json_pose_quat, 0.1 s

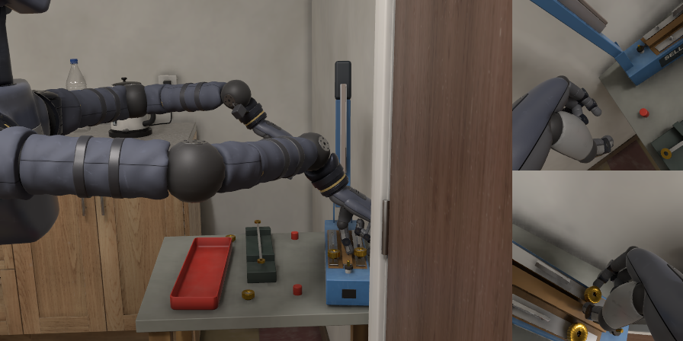R 719 -72 81, -4 1 -100, 97 -24 -4, 13, tips 16 28 124, 15 66 125, 7 45 63, -10 43 56, -22 42 51. L 621 275 152, 0 0 -100, -97 24 0, 19, tips 15 -23 125, 15 -70 126, 6 -43 74, -10 -41 66, -22 -39 59. Base. Camera 375 -1163 525, 13 96 -24, 99 -14 -2
{"right": {"position": [0.719, -0.072, 0.081], "rotation": [0.017, -0.789, -0.615, 0.014], "gripper": 0.013, "thumb": [0.016, 0.028, 0.124], "index": [0.015, 0.066, 0.125], "middle": [0.007, 0.045, 0.063], "ring": [-0.010, 0.043, 0.056], "little": [-0.022, 0.042, 0.051]}, "left": {"position": [0.621, 0.275, 0.152], "rotation": [0.001, -0.618, 0.786, -0.001], "gripper": 0.019, "thumb": [0.015, -0.023, 0.125], "index": [0.015, -0.070, 0.126], "middle": [0.006, -0.043, 0.074], "ring": [-0.010, -0.041, 0.066], "little": [-0.022, -0.039, 0.059]}, "base": [0.000, 0.000, 0.000]}

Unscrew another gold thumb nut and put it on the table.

{"right": {"position": [0.720, -0.071, 0.079], "rotation": [0.015, -0.903, -0.429, 0.011], "gripper": 0.012, "middle": [0.007, 0.044, 0.063], "ring": [-0.011, 0.043, 0.056], "little": [-0.021, 0.041, 0.051]}, "left": {"ring": [-0.010, -0.041, 0.065], "little": [-0.021, -0.039, 0.059]}}
